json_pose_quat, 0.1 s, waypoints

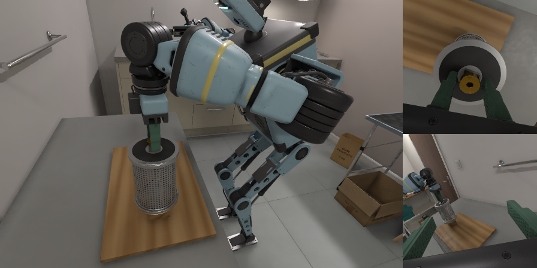R 372 -272 422, 65 76 -7, 75 -65 -9, 110. L 541 351 265, 0 0 -100, -6 100 0, 39. Base. Camera 570 761 533, -28 -81 -52, -95 29 7
{"right": {"position": [0.372, -0.272, 0.422], "rotation": [0.314, -0.678, -0.276, -0.605], "gripper": 0.110}, "left": {"position": [0.541, 0.351, 0.265], "rotation": [0.002, -0.028, 1.000, -0.002], "gripper": 0.039}, "base": [0.000, 0.000, 0.000]}

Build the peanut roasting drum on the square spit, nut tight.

{"left": {"position": [0.541, 0.351, 0.266], "rotation": [0.002, -0.165, 0.986, -0.002]}, "base": [0.000, 0.001, 0.000]}
